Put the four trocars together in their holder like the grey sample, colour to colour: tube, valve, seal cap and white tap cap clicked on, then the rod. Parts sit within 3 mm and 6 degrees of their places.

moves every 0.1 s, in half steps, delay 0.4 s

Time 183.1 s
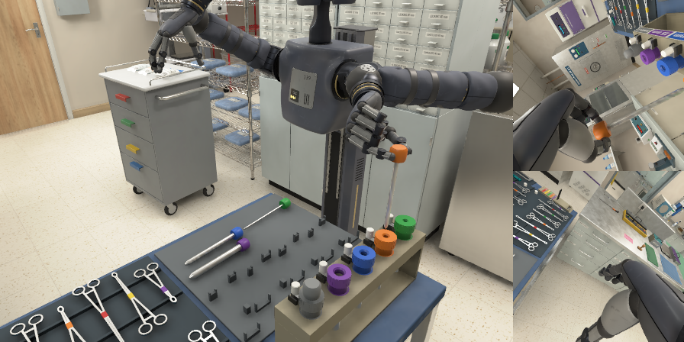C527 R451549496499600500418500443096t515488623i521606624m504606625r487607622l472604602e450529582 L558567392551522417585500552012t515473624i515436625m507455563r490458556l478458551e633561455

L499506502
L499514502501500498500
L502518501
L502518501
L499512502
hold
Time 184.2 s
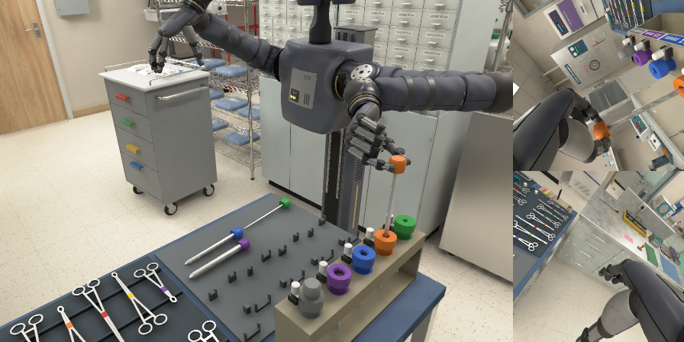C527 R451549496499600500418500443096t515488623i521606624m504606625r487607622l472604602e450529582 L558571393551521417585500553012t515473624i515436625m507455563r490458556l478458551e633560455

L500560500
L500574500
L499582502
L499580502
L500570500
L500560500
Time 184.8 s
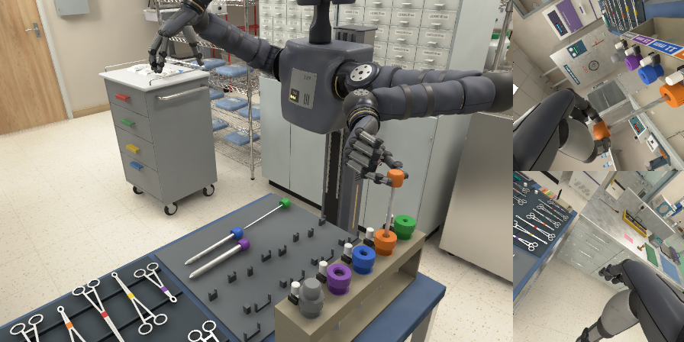C527 R451549496499600500418500443096t515488623i521606624m504606625r487607622l472604602e450529582 L558582392552521417585500553012t515473624i515436625m507455563r490458556l478458551e632560455

L502544501
L502528501
L499520502
L499514502
L500508500
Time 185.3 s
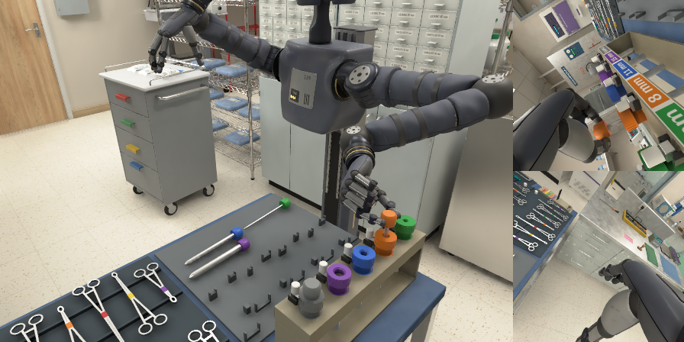C527 R451549496499600500418500443096t515488623i521606624m504606625r487607622l472604602e450529582 L558601393551521417585500553012t515473624i515436625m507455563r490458556l478458551e629563452

L500502500
hold
hold
Lt502486496i502513496
L500500500t501495499i501504499
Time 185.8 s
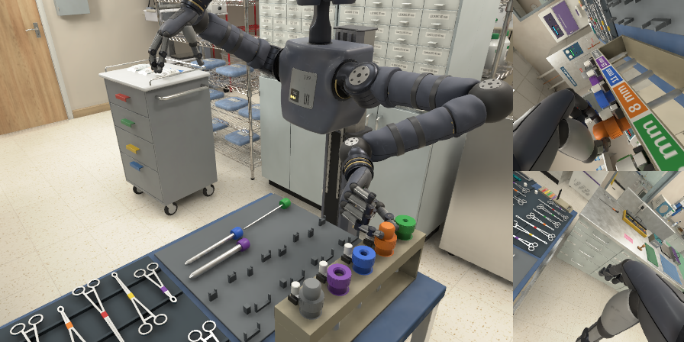C527 R451548496499600500418500443096t515488623i521606624m504606625r487607622l472604602e450529582 L558605393551521417585500553012t514473624i515436625m507455563r490458556l478458551e629564451

Lt500501500i500499500
L500496500t500502500i500498500
L500476500t500503500i500497500
L500452500t500504500i500496500
L499436502t500504500i500495500m500501505r500500503l500501501
L501432503t500502500m500502507r500501504l501502505e518494514
L502444501m500502508r500502507l500501504e512496511
L500464500m499500506r500500504l500501503
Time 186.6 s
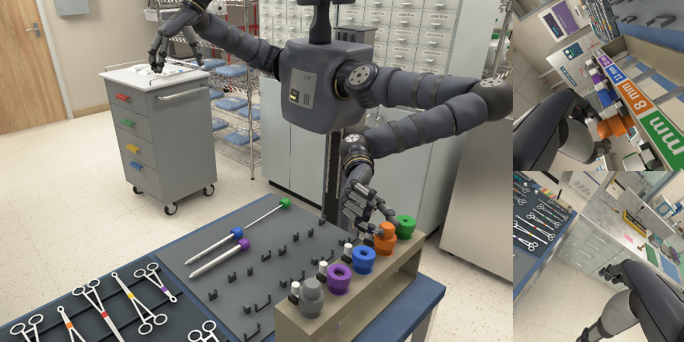C527 R451549495499600500418500443096t515488623i521606624m504606625r487607622l472604602e450529582 L558600392551521417585500553017t514476624i515432625m507455563r490458556l478458551e630563452

L498482499t501500500m499499504r500500504l500500502
Lm500500502r500500502
Lm500500502r500500502l501500502
L502500501r500500502
Ll501500502
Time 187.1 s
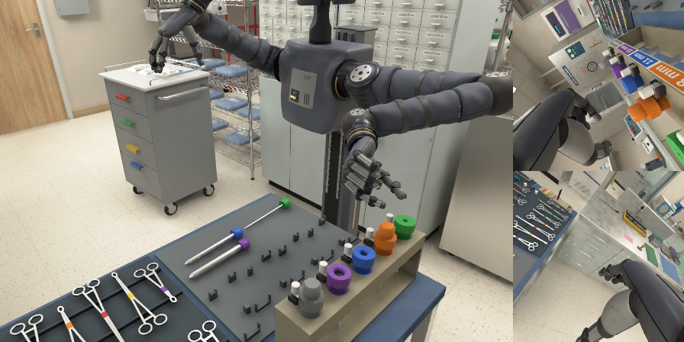C527 R451549496499600500418500443096t515488623i521606624m504606625r487607622l472604602e450529582 L558588393551521417585500553021t514478624i515428625m506457572r490459563l478460556e632561454

L497502501502500501500r500501501
L490508506507502499500r500501501
L480516512514504498500l500501501
L469524520519506498500
L458532528526508498500
L448540539533512497500
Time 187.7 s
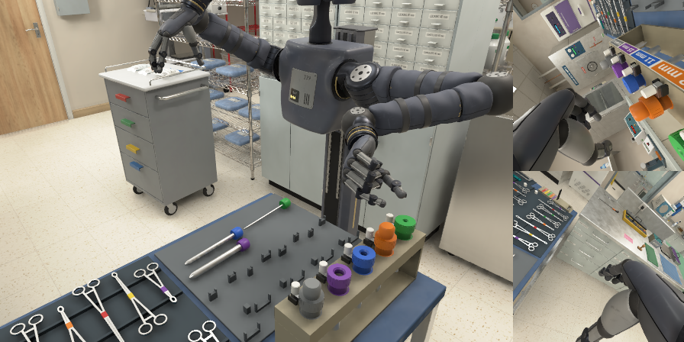C527 R451548496499600500418500443096t515488623i521606624m504606625r487607622l472604602e450529582 L558588393551522417585499552021t515478624i515428625m506457574r490459566l479460559e632562454

L443544549539516495500
L440544564543520495500
L435544579547526495500
Re499500502 L434540592552532495500e460540477
L436534602554536496500e458548481
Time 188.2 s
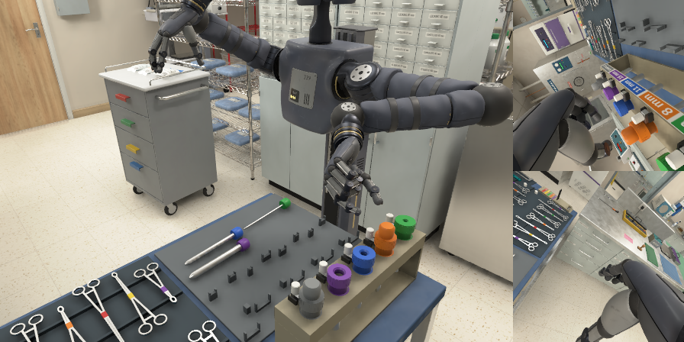C527 R451548496499600500418500443096t515488623i521606624m504606625r487607622l472604602e450529582 L547598401545541421589485543021t515478624i515428625m506457574r490460566l478461559e625568448

L442528612555542494500e462550482
L449514616553546498500e462550487
L460504617549548501500e459552492
L470494615546548502500e463550494
L481484607543548504500e465546498
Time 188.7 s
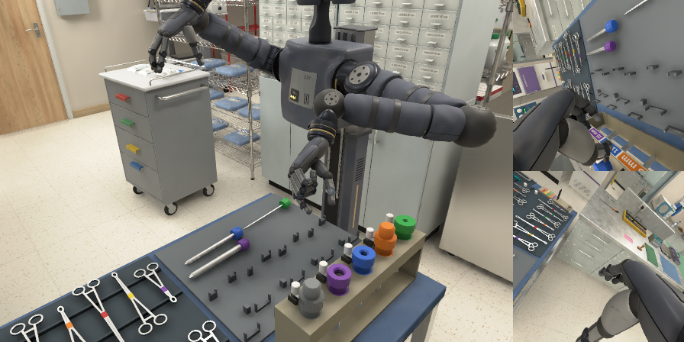C527 R451548496499600500418500443096t515488623i521606624m504606625r487607622l472604602e450529583 L529610426527573437595468504021t515478624i515428625m506457574r490460566l478461559e614580442

L489478596539544507500e470546502
L495476583535540507500e474540502
L501476568530536507500e478534504
L505478552523530507500e482530504
L505482539517522506500e487522504
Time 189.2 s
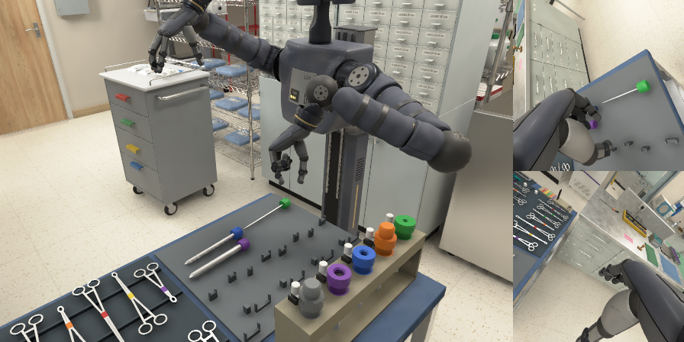C527 R451549496499600500418500443096t515488623i521606624m504606625r487607622l472604602e450529582 L519609458504594467584479450021t515478624i515428625m506457574r490460566l478461559e604593441

L503488524512512504500e492514503
L502494510506506501500
L501500503
hold
hold
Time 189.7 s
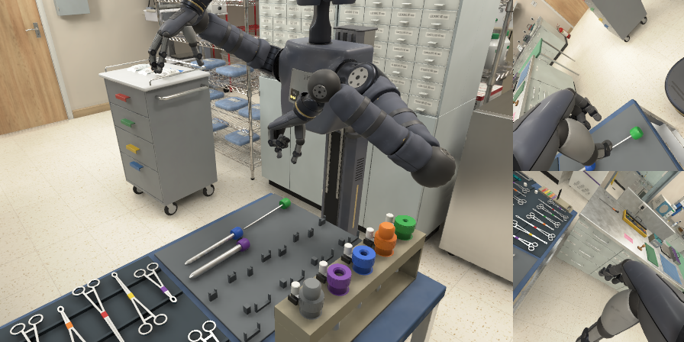C527 R451548496499600500418500443096t515488623i521606624m504606625r487607622l472604602e450529583 L519604474491599490567499425021t515478624i515428625m506457574r490460566l478461559e599600442

hold
L500498500t500501500
L502504501
L502544501
L500586500
L500600500
L500592500
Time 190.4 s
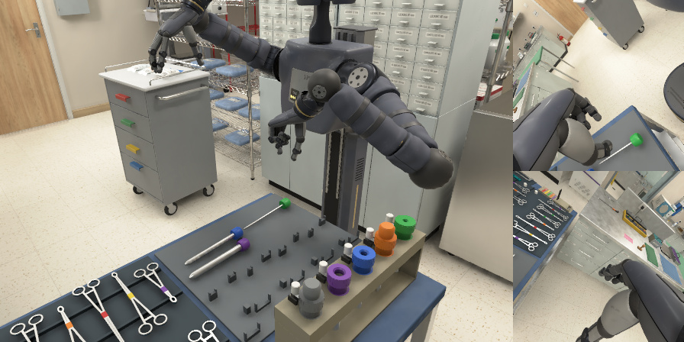C527 R451548496499600500418500443096t515488623i521606624m504606625r487607622l472604602e450529583 L519604475491599492565500424021t515479624i515428625m506457574r490460566l478461559e599600442

L500568500499498502500
L498546499
L498522499
L500506500e497510505
Le496506503
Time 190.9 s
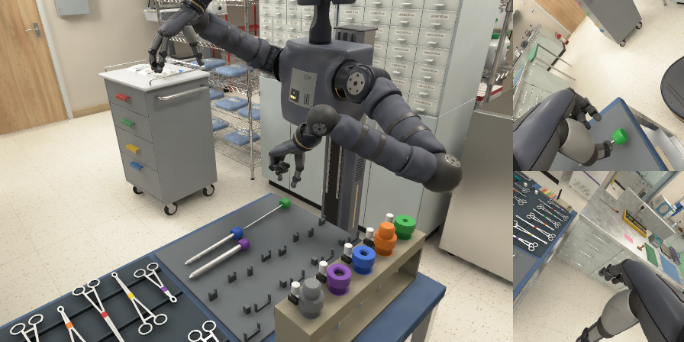C527 R451548496499600500418500443096t515488623i521606624m504606625r487607622l472604602e450529582 L519627475491599492566500425021t515479624i515428625m506457574r490460566l478461559e610607449

hold
L499502502
L498516499
L496532498500502500500
L495540497
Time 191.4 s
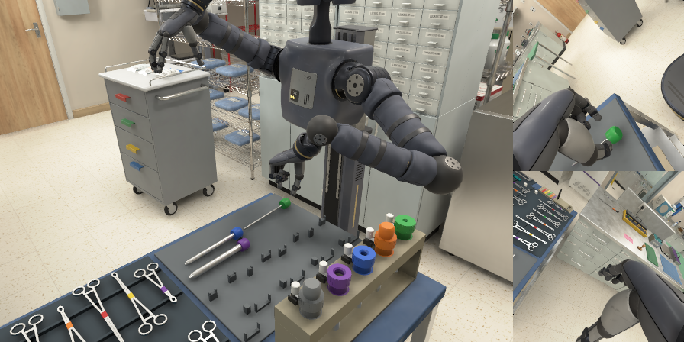C527 R451549496499600500418500443096t515488623i521606624m504606625r487607622l472604602e450529582 L519630475490599492566500425021t515479624i515428625m506457574r490460566l478461559e610609450

L495540497
L497530496
L501518498t500496500i500505500
L500508500t500495500
Li500505500
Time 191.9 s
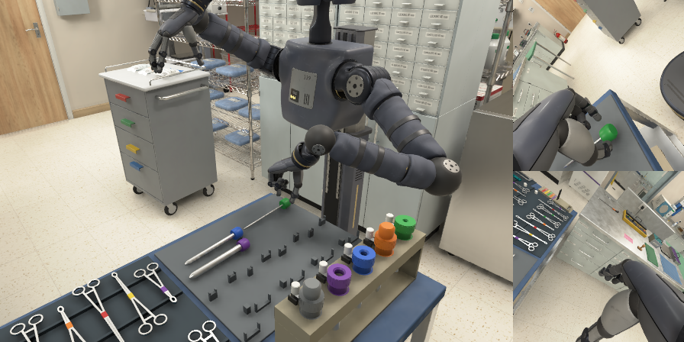C527 R451549496499600500418500443096t515488623i521606624m504606625r487607622l472604602e450529582 L518638474490599492565500424021t515479624i515428625m506457574r490460566l478461559e611612453

Lt500496500i500506500
Lt500496500i500506500
Lt500499500i500506500
Lt500496499i501505498m500499499r500500499
L500502500t501489497i502511496m500500497r500500497l501499498
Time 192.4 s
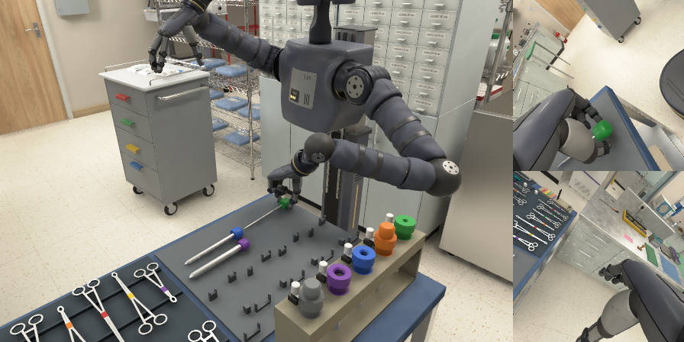C527 R451548496499600500418500443096t515488623i521606624m504606625r487607622l472604602e450529582 L518640474490599492565500424014t515474624i515433626m506457574r490460566l478461559e612613453

Lt501483496i502514495
Lt501484496m500500497r500500497l501499497
Lt501484496i502514496m500500497r500500497
Lm500500497l501500498
Lm500500497r500500497l500500498
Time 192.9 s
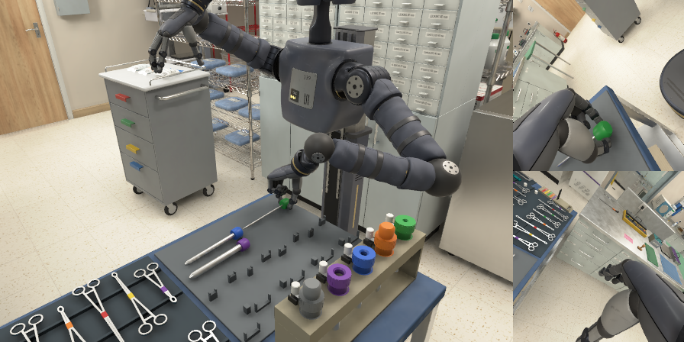C527 R451549496499600500418500443096t515488623i521606624m504606625r487607622l472604602e450529582 L518641474490599492565500424012t515474624i516436625m506457572r490460564l479461558e612613453

hold
Lm500500497r500499497l500500498
L500496500
L500478500503496499500m500500497r500499497l500499498
L502458496509492500500
L510442485519484503500
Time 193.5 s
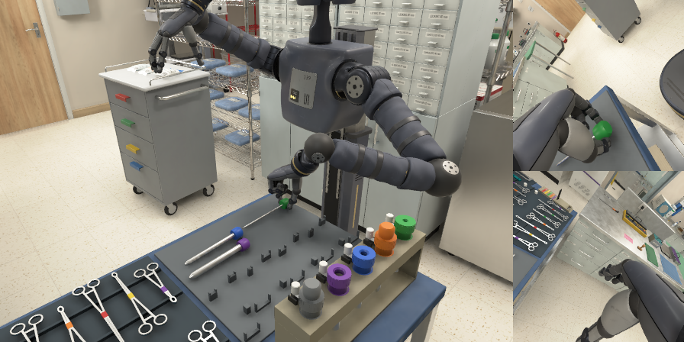C527 R451549496499600500418500443096t515488623i521606624m504606625r487607622l472604602e450529582 L518641474490599492565500424012t515473624i516436625m506456568r490460560l479460554e612613453

L521436473528476503500t502484496m500499498r500499499l500499499e535478507
L528436463532472503500e539488516
L532438456532470503500e535500523
L535440450532470503500r500499499
L538440448532470503500
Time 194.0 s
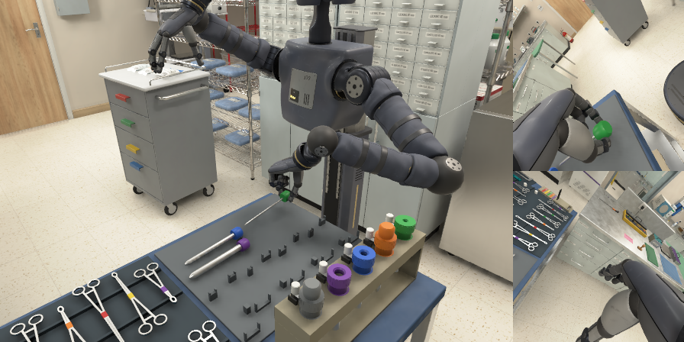C527 R451549496500600500418500443096t515488623i521606624m504606625r487607622l472604602e450529583 L519631472490599501572508431012t515473624i516436625m506456564r490459557l478459552e615609453

L541440447532470503500
L542442445532472503500
L543444443532472503500
L543444443532470503500
L545446444533470501500
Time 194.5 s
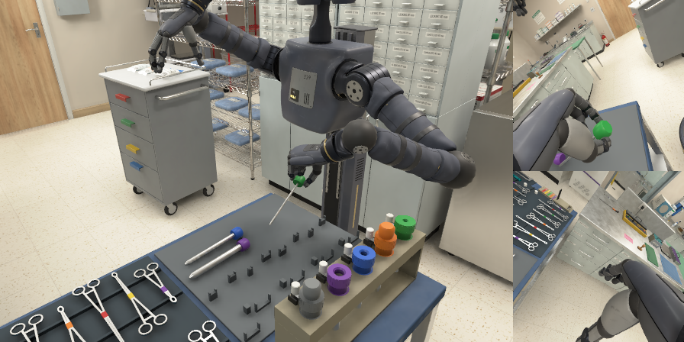C527 R451549496499600500418500443096t515488623i521606624m504606625r487607622l472604602e450529583 L529613460482594527587528460012t515473624i516436625m506455563r490457556l478458551e623611460

L546446442533472501500
L546448442532472503500
L546448442532470503500
L545450444532470503500e511490501
L545452444532472503500e512486499
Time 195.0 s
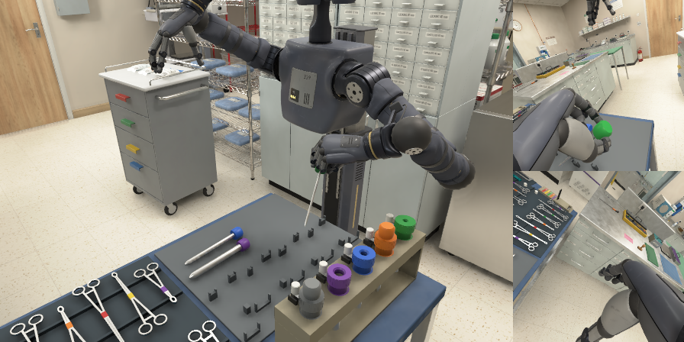C527 R451549496499600500418500443096t515488623i521606624m504606625r487607622l472604602e450529583 L540597445468581548592538497012t515473624i516436625m506455563r490457556l478458551e625613463

L546454445532472503500e510486498
L546456445532470503500e510488498
L545458447532470503500e510488498
L545458447531472505500e508486497
L543462448531472505500e510484498
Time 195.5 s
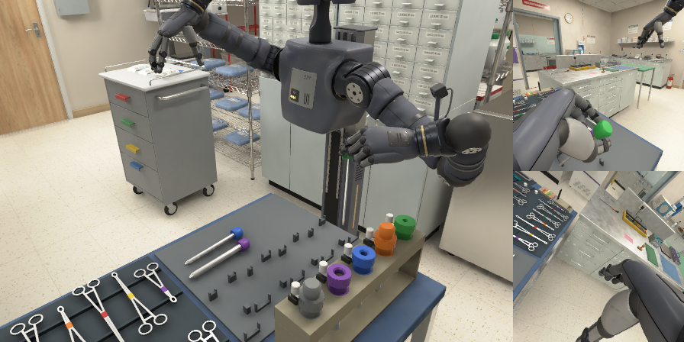C527 R451548496499600500418500443096t515488623i521606624m504606625r487607622l472604602e450529583 L552582430450563560586537534012t515473624i516436625m506455563r490457556l478458551e627610463

L542466450532470503500
L540470453532470503500
L538474457532472503500
L535484462532472503500
L529492470528474503500
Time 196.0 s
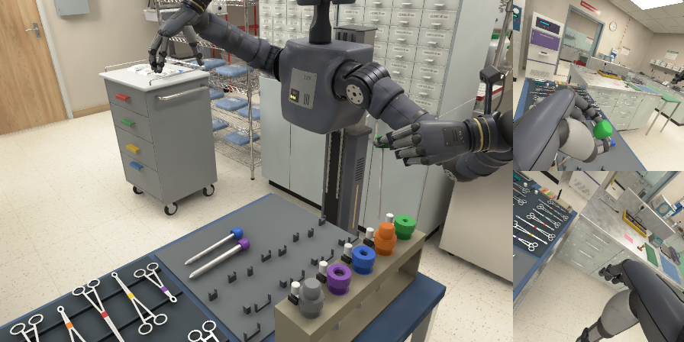C527 R451549496499600500418500443096t515488623i521606624m504606625r487607622l472604602e450529582 L564571415431541559571524566012t515473624i516436625m506455563r490457556l478458551e630607462

L519506481521480504500
L509514491512488502500
L502512496
hold
L500500500
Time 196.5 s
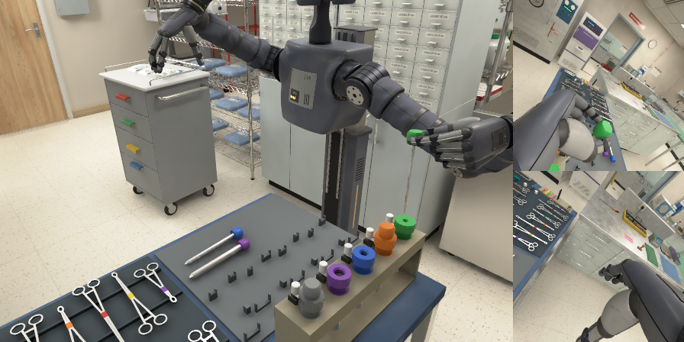C527 R451548496499600500418500443096t515488623i521606624m504606625r487607622l472604602e450529582 L573565404415523548550503586012t515473624i516436625m506455563r490457556l478458551e632606464

hold
hold
L497506501502500501500
L496514498503500504500
L498520499
L500520500
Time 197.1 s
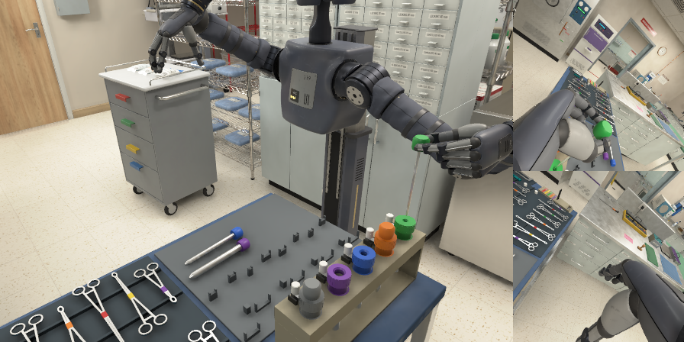C527 R451548496499600500418500443096t515488623i521606624m504606625r487607622l472604602e450529582 L574567403414521546547500588012t515473624i516436625m506455563r490457556l478458551e632607465

L500512500
hold
L499500502
hold
L500502500
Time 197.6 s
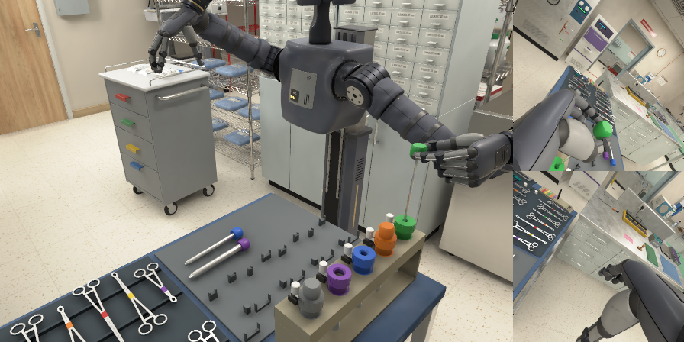C527 R451549496499600500418500443096t515488623i521606624m504606625r487607622l472604602e450529582 L573571402413519546547500588012t515473624i516436625m506455563r490457556l478458551e632610466

L500520500
L502542501e502516517
L502562501e501526523
L500574500e496532525
L500582500t503484496l500500499e493534526
